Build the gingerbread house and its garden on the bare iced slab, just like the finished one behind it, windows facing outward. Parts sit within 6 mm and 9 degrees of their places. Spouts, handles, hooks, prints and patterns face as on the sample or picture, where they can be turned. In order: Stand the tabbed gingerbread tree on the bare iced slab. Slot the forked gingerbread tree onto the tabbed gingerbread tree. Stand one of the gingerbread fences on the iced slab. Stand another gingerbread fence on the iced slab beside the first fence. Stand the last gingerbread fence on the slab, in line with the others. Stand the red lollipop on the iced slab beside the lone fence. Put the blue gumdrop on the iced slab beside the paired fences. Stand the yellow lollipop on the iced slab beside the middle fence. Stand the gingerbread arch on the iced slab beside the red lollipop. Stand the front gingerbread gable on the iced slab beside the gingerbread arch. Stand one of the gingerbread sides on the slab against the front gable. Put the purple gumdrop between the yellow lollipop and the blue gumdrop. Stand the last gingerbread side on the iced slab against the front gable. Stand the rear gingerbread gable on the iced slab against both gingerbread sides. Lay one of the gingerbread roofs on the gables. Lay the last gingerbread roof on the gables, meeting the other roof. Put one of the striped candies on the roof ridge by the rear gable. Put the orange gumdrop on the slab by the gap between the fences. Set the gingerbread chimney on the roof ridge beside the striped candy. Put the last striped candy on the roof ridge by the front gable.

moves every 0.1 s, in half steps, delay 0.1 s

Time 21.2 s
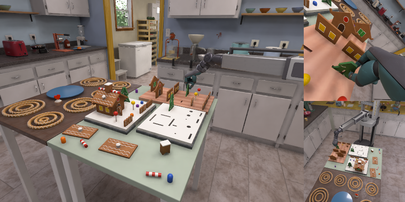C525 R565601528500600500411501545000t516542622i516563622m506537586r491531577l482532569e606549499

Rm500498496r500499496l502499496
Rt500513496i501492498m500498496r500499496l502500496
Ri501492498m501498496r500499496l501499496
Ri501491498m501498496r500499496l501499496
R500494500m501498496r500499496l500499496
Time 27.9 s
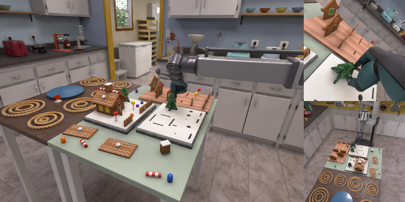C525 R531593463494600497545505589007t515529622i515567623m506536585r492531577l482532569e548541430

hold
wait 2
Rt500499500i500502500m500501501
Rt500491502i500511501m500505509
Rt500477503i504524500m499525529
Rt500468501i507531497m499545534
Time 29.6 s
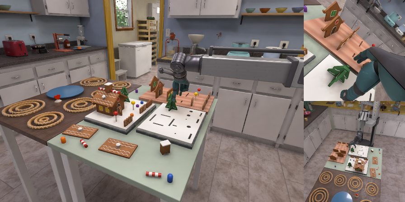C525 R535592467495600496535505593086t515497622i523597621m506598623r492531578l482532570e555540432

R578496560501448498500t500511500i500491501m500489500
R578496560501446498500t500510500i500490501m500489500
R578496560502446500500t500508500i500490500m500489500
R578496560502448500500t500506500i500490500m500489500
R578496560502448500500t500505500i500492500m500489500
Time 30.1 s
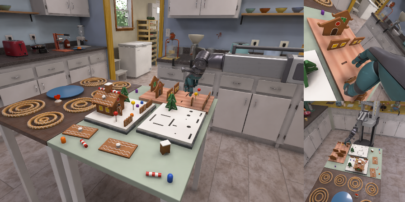C525 R555591482498600496489504599055t515512622i523582623m506581623r492531578l482532570e584539443

R575498558504448499500t500506500i500492500m500489500
R578500560504446501500t500507500i500493500m500494500
R578504560502446500500t500508500i500492500m500496500
R578506560502446500500t500508500
R577510558502448500500t500505500
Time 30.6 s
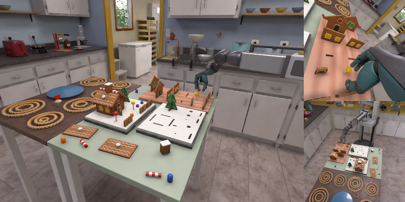C525 R578591499500600498439502580030t515522623i523568623m506567623r492531578l482532570e617540464

R575514558502448501500t500505499
R568520552502452501500i500501500
R555528542502460500500
R538530530502472500500i501500500
R520528516
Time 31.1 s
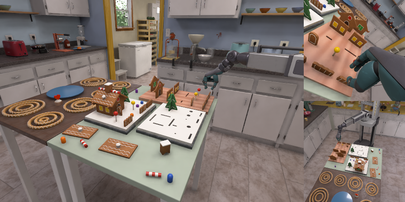C525 R594595511500600500414500551023t515528622i523567623m506566623r492531578l482532570e633544480

R508520506500496500500
R500510502
hold
Ri499500500
hold
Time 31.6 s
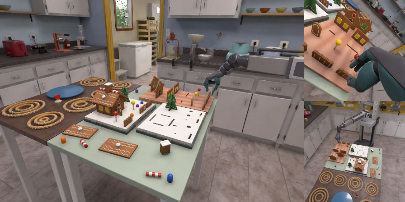C525 R596600513500600500411500545023t515528622i524566623m506566623r492531578l482532570e636548483

hold
R500518500i500497500m500497500
R498536500500498498500m500498499
R498538500t500505499i500495499m500496499r500499498l501500499
R500530500500500500500t500500501i500499500m500499500r499500500l501500501
R500516502t500499500
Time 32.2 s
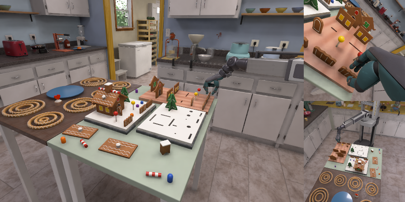C525 R596605513501600500410501544019t515529621i524563623m506564623r492531578l482532570e635552483

Rt500503499i500499500m500498499r500500499l501500500
Rt500502500i500501500m501500500r501500500l500500501
R500500500t500501501i500498500m500498500r501500500
Rt499502501i500495499m500496501r499500500
Rt500504500m500495500r499500500
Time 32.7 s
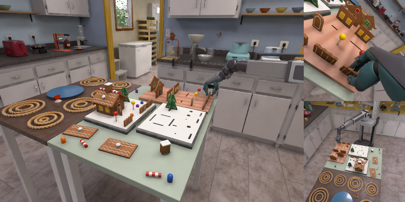C525 R596607513500600500411500545016t515531622i524562623m506562623r492531578l482532571e635554483

Rt500506500i500495499m500495500
Rt500505500i500496499m500494500
Rt500504500i500496499m500495500
Rt500501499i500499500m500499499
Rt500506497i500499499m500498498r500500498l501500499
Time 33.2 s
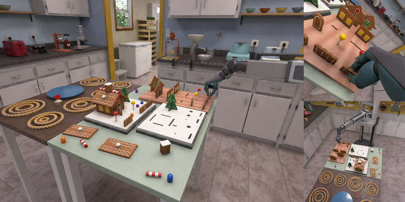C525 R596607513500600500411500545005t515536623i524555621m506555624r491531578l481532571e635554483

Rt501511495i499497499m500496497r500499496l502499496
Rt501512496i499495499m499495498
Rm499494498r500499496l502500496
Rt501510497r500499496l502500496
Rm500494497r500499496l502500496
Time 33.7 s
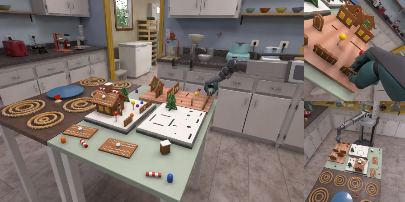C525 R596607513500600500410500545003t515538621i524556621m506556623r491531575l482531567e635554483

Rr500499496l501499496
Rr500499496l501499496
R500498500
R500488500r500499496l501500497
R500476500
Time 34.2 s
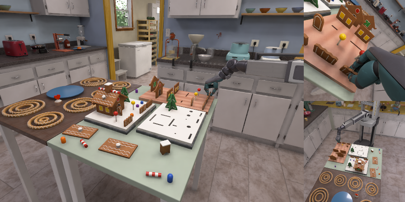C525 R596607513500600500411500545003t515537622i524555621m506555623r491529570l483530560e635554483

R500462502r500500496
R498452499r500500496l500501499
R489448478500500498500
R477448456499500496500
R465458432496500493500r500500497
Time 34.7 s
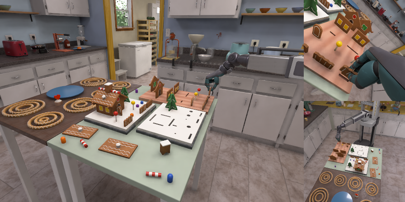C525 R595597511501600500411500545003t515537622i524555621m506555623r492529566l483531557e635545481

R456468418496500493500
R452480409494500493500
R451488405494500493500
R450494403496498491500
R450500403496498491500
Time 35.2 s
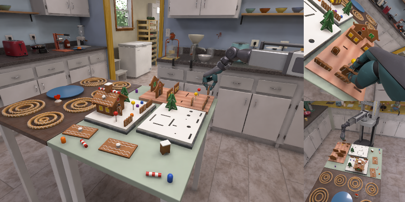C525 R585589489507600497411508545003t515537622i524555621m506555623r492528564l483531556e624537463

R448506403494500493500
R451510405494500493500
R451518407494500491500
R454524410494500493500
R462534425497500495500
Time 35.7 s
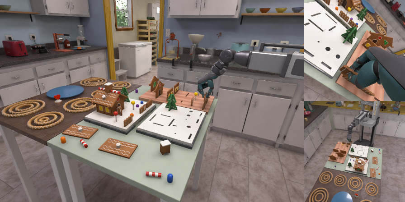C525 R570592460516598493412517544003t515537622i524555621m506555623r492528564l483531556e607538438

R470538443497500495500
R482536467
R492530485
R498516499
R500506502
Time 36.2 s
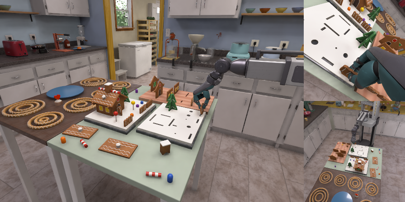C525 R565600449519598491413521544003t515537622i524555621m506555623r492528564l483531556e603544432

hold
R500500502
hold
R499504506498500500500
R498508509499500502500
R498508509499500502500t502511496m499495498
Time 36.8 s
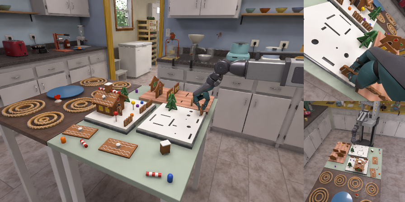C525 R565601449518598491412521544003t515537622i524555621m506555623r492528564l483531556e603544432

R497506507
R497504505
R497502503
R499502502
R499504502
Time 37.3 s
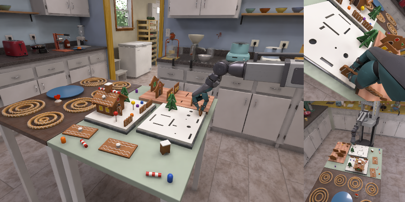C525 R564602450517598490412520543003t515537622i524555621m506555623r492528564l483531556e602546433

R502504501504500507500
R508502498508500515500
hold
hold
hold
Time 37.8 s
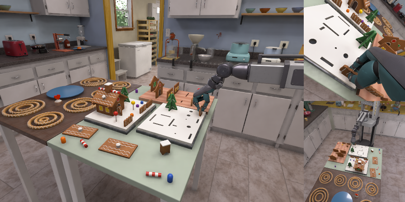C525 R565603450511599493411513544003t515537622i524555621m506555623r492528564l483531556e606548431

hold
R504504501503500505500
R506506501505500511500
R508510498505500513500
R506510499505500511500t501508497i499496499m500496498
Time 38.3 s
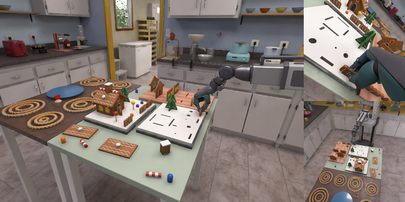C525 R565604450506600496411507544003t515537622i524555621m506555623r492528564l483531556e608549430

R504506499t500503499i500499499m500499499r500500499l501500500
R502500501t500499500i500501500m500501500r500500501l501500500
Rr499500500l500500501
Rt500499500i500501500m500501500r500500499l500500501
Rt500499500i500501500m500501500r500500499
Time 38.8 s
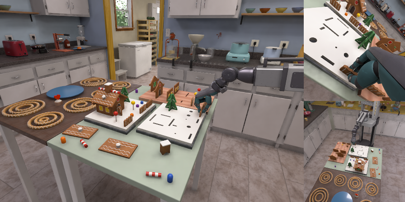C525 R566605450502600497410503544006t515535622i524556622m506556623r492528565l483531557e611551428

Rt500497500i500503501m500503500
Rt500494500i500508501m500507500r500500503l500500503
Rt500494500i500509501m500508500r500501506l500500505
Rt500496500l500501510
Ri500503500l500500506
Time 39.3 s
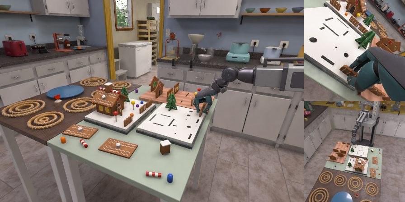C525 R566605450502600497410503544021t515529622i524565623m506565623r492529570l483531562e611551428

Rr500501503
Rr499501503l500501502
R500494502l500501502
R501478504r499501503l500501502
R506464515r500501503l500501502
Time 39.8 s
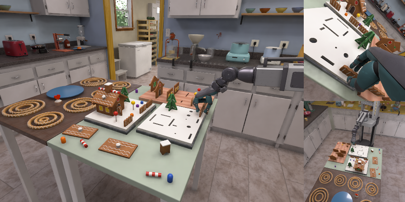C525 R566604450503600497410503544022t515529622i524566623m506566623r491530575l482532566e611551428

R520460542500500502500r500501503l500501502
R533464568l500501502
R540474583502500501500l500500503
R544486588
R544496590l500500501
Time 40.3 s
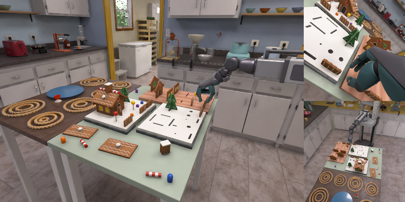C525 R574595467501600499410502544022t515529622i524566623m506566623r491532578l482532570e618543442

R542500591500502502500l500500501
R542504589
R540508581
R535512570502500500500
R527516553
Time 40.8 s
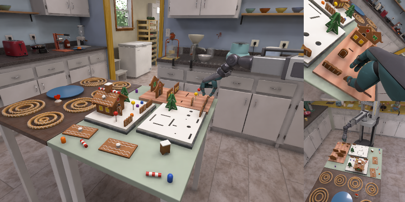C525 R583596487500600498411501545022t515529622i524566623m506566623r491532578l482532570e625544458

R517518535
R509514520
hold
R500502502
hold
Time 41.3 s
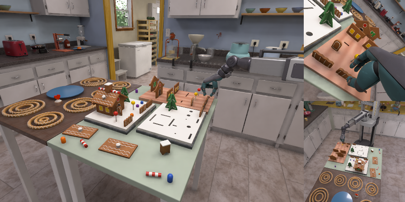C525 R587599494500600499411501545022t515529622i524566623m506566623r491532578l482532570e628547465

hold
hold
R498518500t500501500i500499500m500499500
R498536500t500502500
R500538502502498500500t501506498i499497499m500497499r500499498l501500499
R500528502t500501500i500499500m500499500r500500499l500500501
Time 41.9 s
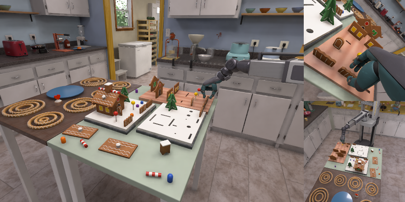C525 R586605494501600500410501544019t515531622i524565623m506564623r491531578l482532570e628552465

R500516502500500500500t500502500i500499500m500499500l500500501
Rt500505499i500498500m500498499r500499497l501500499
Rt500500501i500500501m501500500r500499500l500500501
Rt500501500i500499500m500499500l500500501
Rt500505498i500497499m500497499r500500498l501500499
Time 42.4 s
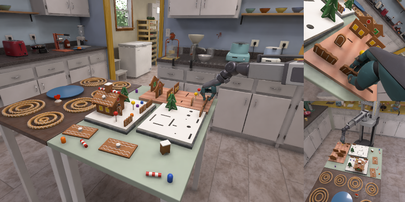C525 R586607494501600500410501544015t515534622i524564623m506563622r491531578l482532570e628554465

Rt500502500i500497499m500498500r500501500l501501501
Rt500503501i500497500m500497501
Ri500499500m500498501r500500501
Rt500503500m500496500l500500501
Rt500504500i500498500m500495500
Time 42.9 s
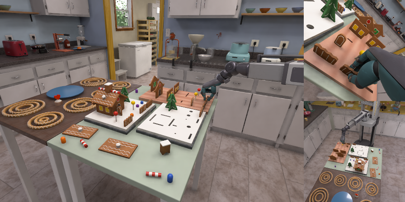C525 R586607494501600500410501544007t515537622i524560622m506559623r491532579l482532570e628553465

Rt500505500i500496499m500495500
Rt500499500i500496499m500501500
Ri500496499
Rt500506497i499500500m500496498r500500499l501500500
Rt501512496i499498500m500493498r500499496l501500497
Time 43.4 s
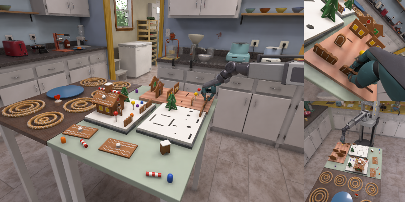C525 R586607494501600500410501544006t515536622i524557622m506558623r491531579l482532571e628553465

Rt501515495i499497499m499492497l502499496
Rt501513496i499495499r500499496
Rr500499496l502499496
Rr500499496l501499496
Rr500499496l501499496
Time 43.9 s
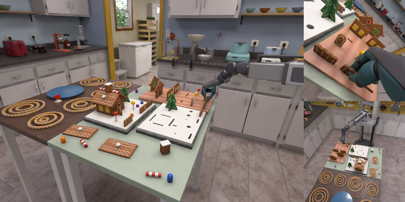C525 R586607494501600500410501544003t515539622i523557622m506557623r492530574l483531565e628553465

R500498500r500499496l501499496
R500488500r500499496l501500497
R500476502r500499496l501500497
R500462502r500499496
R497452497
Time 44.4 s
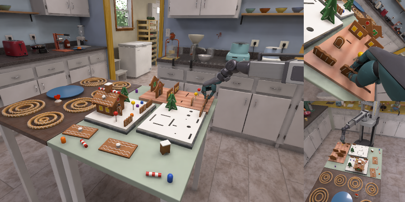C525 R587604494501600500410501544003t515539622i523557622m506557623r492528569l484530559e628551465

R489446480r500500496l500501499
R478446458498500499500
R466454434497500495500
R458464418496498493500
R454478408497498495500m500492497r500500497
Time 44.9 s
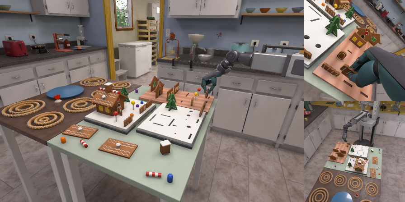C525 R581590483503600499410503544003t515539622i523557622m506556623r492528566l483531557e624540458

R451484405497498495500
R453492404494500493500
R452498402494500493500
R450504403494498493500
R450508403495498495500
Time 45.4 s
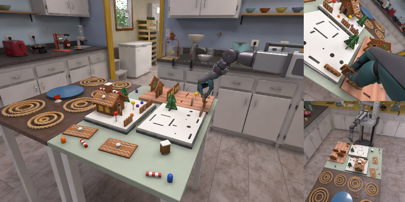C525 R569588456509599496410510543003t515539622i523557622m506556623r492528565l483531557e612535437

R451514405495500495500
R454524410497500495500
R465540432497498495500
R479550456
R490546482
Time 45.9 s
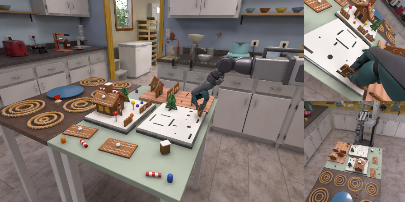C525 R558595434514599493411516542003t515539622i523557622m506556623r492528565l483531557e600539419

R497534497498500500500
R501516504
R503506503
hold
hold
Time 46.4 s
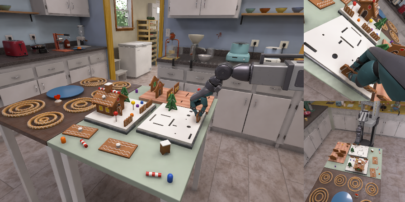C525 R557601432514599492411516542003t515539622i523557622m506556623r492528565l483531557e599545417

R497502507500496498500
R496504509500492498500
R496506509500494498500
R497504507
R497504505
hold
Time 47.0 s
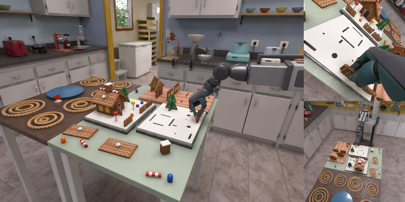C525 R556602433516598493409518539003t515539622i523557622m506556623r492528565l483531557e597546419

R499502504
R499504504500500502500
R502504501504500507500
R508502498507500513500t500511495i500496499m500492496
R506502499507500511500
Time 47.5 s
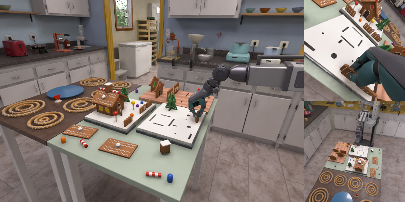C525 R556603434514599494409515539003t515539622i523557622m506556623r492528565l483531557e598547419

hold
hold
hold
R504502501501500506500
R508506500505500511500
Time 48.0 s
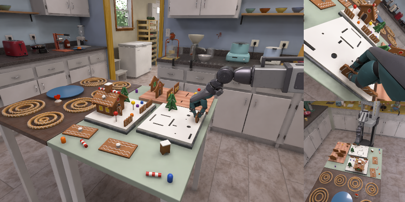C525 R556603433509600497408510539003t515539622i524557622m507555623r492528565l483531557e601548417

R508510498505500511500
R506510499505500511500t500509497i499498499m499494497l501500500
Rt500503499i500499500m500498499r500500499l501500500
R502500501t500499500i500501500m500501500r500500501l500500501
Rr500500501l500500501
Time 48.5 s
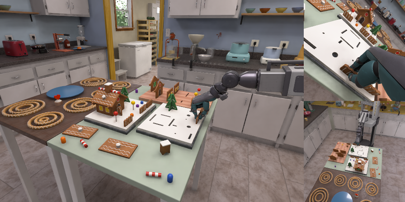C525 R557605433501600501408500539003t515538622i523557622m507556623r492528564l484531556e606551414

Rt500499500i500501500m500501500r499500500
Rm500501500r500500499
Rt500497500i500503501m500503500
Rt500494500i500506501m500507500r500500503l500500502
Rt500493500i500507501m500508500r499501505l500500505
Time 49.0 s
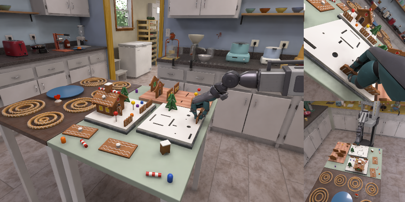C525 R557605433501600501408500539009t515535622i524560622m507559623r492528565l483531557e606551414

Rm499506500l499501510
Rr499503506l500501506
Rr500502505
Rr500502506l500501502
R501490506r500501503l500501502
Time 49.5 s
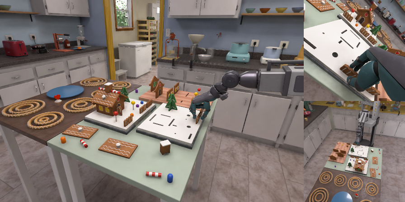C525 R557605433501600501408500539022t515529622i524566623m506566623r492531574l483531565e606551414

R504470509r500500503l500501506
R512458526
R528460559500502500500
R541472587500504500500
R546482600498504500500
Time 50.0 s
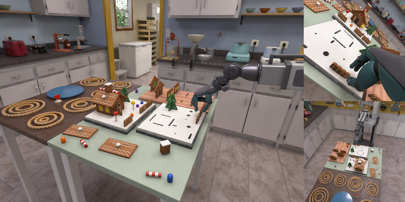C525 R563596444500600501409500541022t515529622i524566623m506566623r492531579l482532570e611544423

R547492602498504500500
R546500600500506500500
R545508594
R538514581500504500500
R529516563
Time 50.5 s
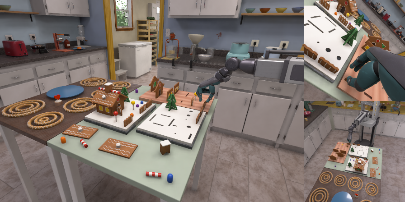C525 R573596466500600499410500543022t515529622i524566623m506566623r492531579l482532570e618544440

R518518541
R509514522
R504506509502502500500
hold
hold
